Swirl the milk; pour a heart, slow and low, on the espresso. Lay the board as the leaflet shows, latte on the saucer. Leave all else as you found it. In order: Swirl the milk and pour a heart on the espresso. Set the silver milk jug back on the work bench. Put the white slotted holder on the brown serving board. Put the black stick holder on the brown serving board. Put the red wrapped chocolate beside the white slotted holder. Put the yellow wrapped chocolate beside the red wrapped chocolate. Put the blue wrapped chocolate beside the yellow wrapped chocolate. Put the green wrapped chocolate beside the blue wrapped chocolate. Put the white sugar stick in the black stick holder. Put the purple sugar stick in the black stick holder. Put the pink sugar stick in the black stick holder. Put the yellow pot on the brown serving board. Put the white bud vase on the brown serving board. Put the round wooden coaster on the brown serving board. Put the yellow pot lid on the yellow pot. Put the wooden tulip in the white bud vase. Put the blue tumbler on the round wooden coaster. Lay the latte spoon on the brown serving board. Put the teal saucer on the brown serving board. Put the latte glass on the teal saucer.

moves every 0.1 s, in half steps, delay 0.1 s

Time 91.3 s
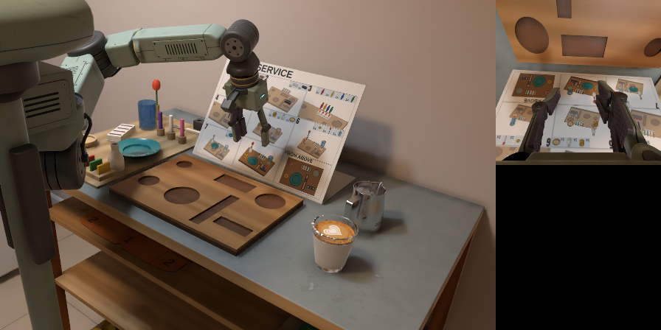C525 R505600512516596523416501555062e409560519

R389512573489482509500
R389512573490482508500
R391512572489484506500e410492465
R391514572489484506500e418488463
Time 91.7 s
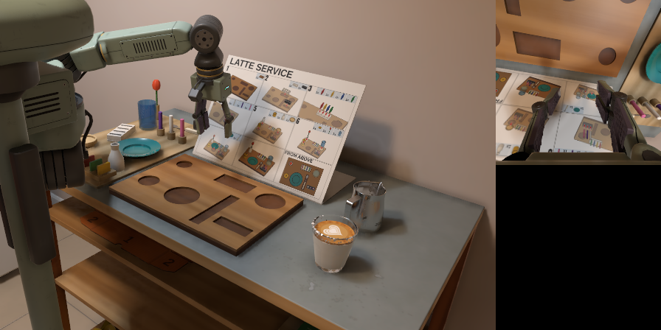C525 R481603527509598517410500544062e388565516

R390512574489484506500
R389516573489486506500
R389518573491486505500e446504468
R393518571493486504500e450486464
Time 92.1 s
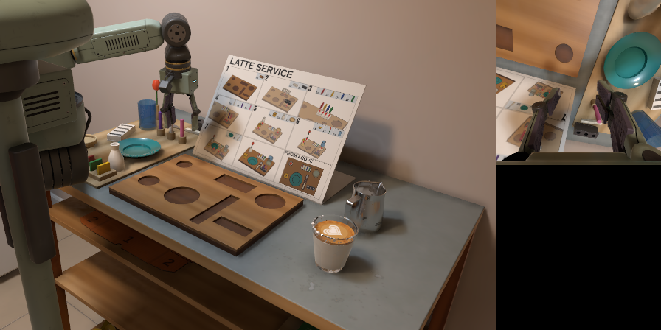C525 R458606542504599509406501534062e372565508

R391518572493486504500e460490469
R390520574493488504500e467506477
R390524574492490502500
R395526570495492503500
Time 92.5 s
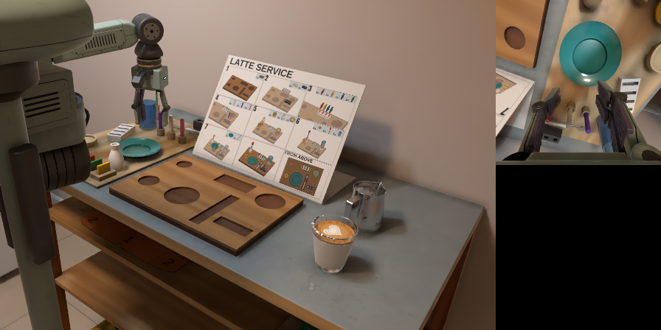C525 R436610557501600503403500525062e364565502

R400528567496494502500
R422526552498496501500
R445520537
R470512521
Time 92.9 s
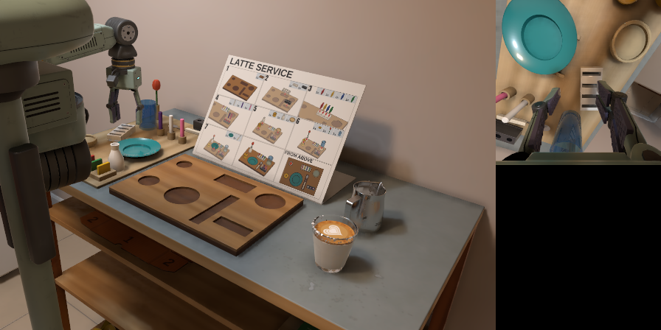C525 R415615571501600499402501520062e360569501

R489504509
R498500501501500502500
hold
hold
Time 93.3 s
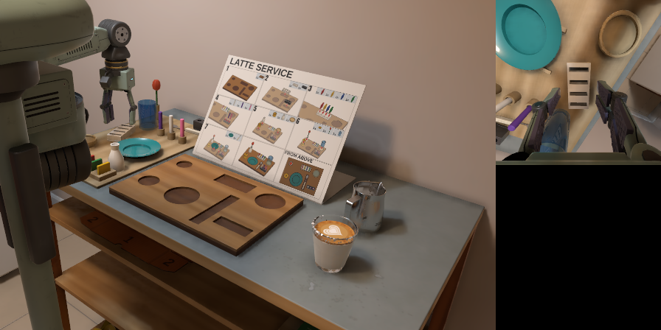C525 R411617573500600500402500520062e360570500

hold
hold
R503500501
hold
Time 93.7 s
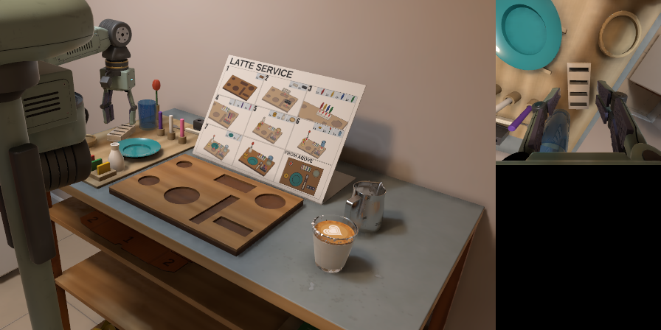C525 R411617573500600500402500520062e360570500

hold
hold
R498514501
R497528504
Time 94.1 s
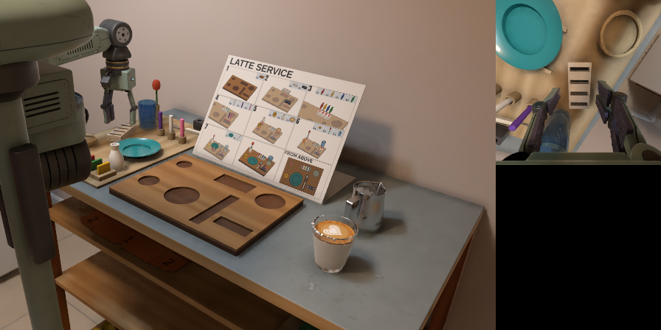C525 R412617573500600500402500520062e360570501

R499538503
R501534502
R500522500
hold
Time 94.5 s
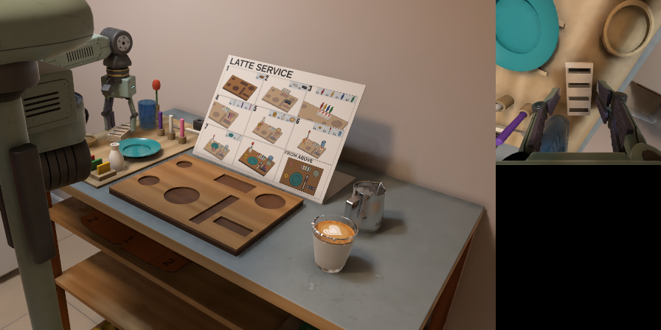C525 R411623574500600500402500520062e360573501

hold
R500500500
R500500500500500500477
hold
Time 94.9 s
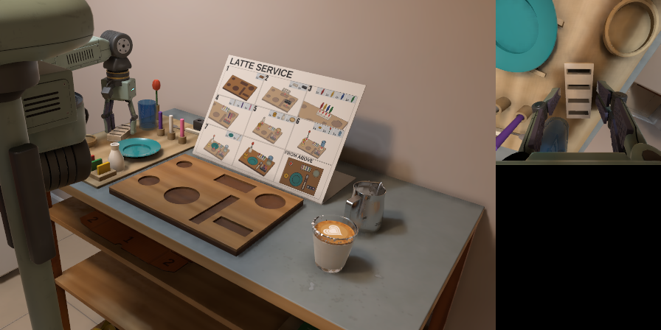C525 R411624574500600500402500520062e359574501

hold
hold
hold
hold
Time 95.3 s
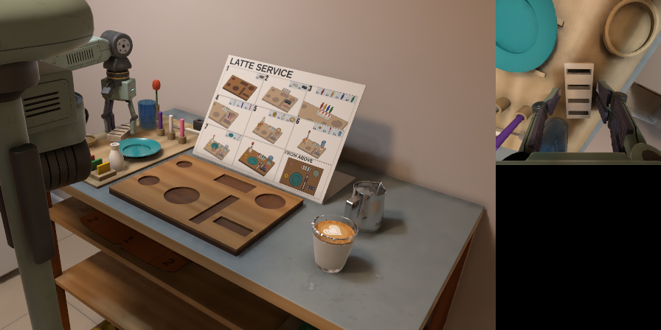C525 R411624574500600500402500520060e359574501

hold
hold
hold
hold
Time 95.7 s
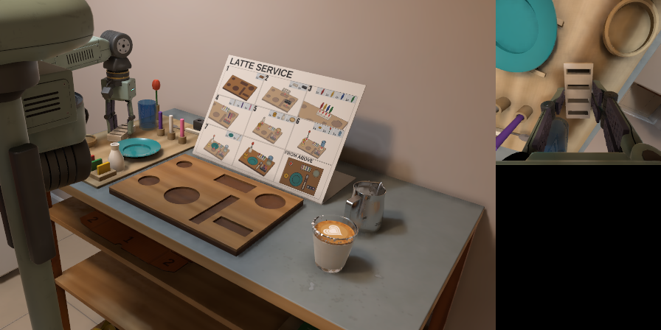C525 R411624574500600500402500520044e359574501

R500498500500500500494
R500482500
R504466498
R525458479500496500500
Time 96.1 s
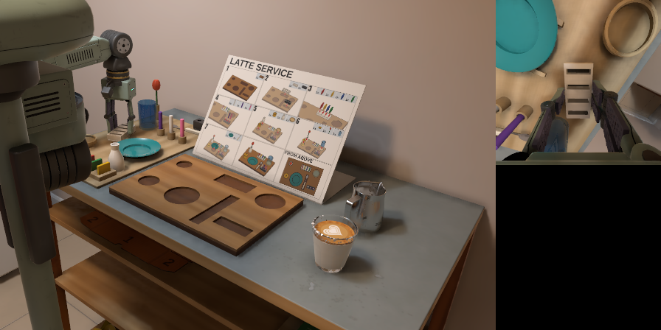C525 R411623574500600500402500520044e359573501

R550458459500492500500
R575466438500484500500
R587474427500474500500
R597484419500466500500
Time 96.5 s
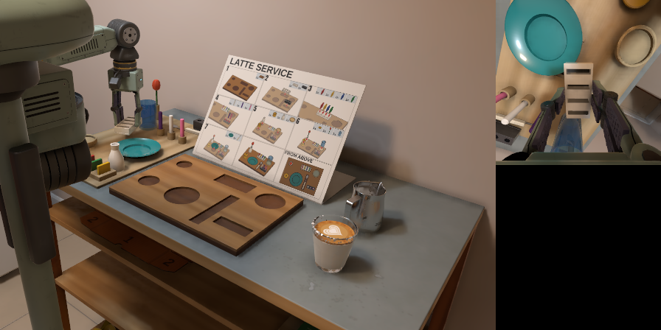C525 R420615566500600500401500514044e360568500

R598486421500462500500
R596492422497458499500
R596494422497456499500
R595496420499454498500
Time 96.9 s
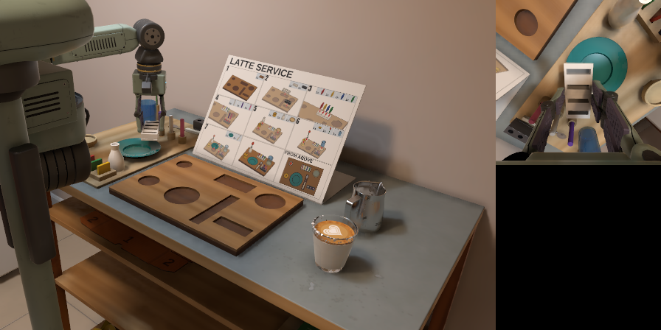C525 R441612550499600500401499487044e365563503

R595498420499452498500
R597500419499452498500
R598502421500452500500
R598506421500454500500
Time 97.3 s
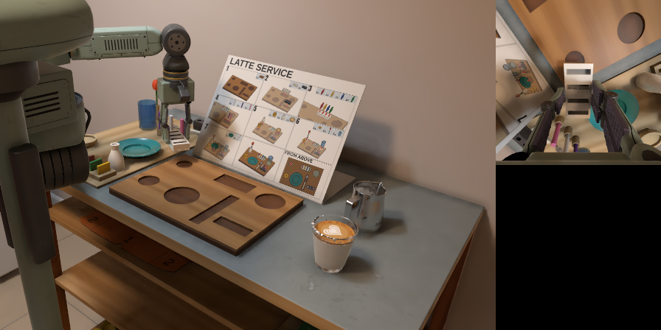C525 R460612533500600500411500455044e374558507

R596508422499456498500e577498533
R594510423499462498500e580508533
R593514424499466498500
R589518426500472500500
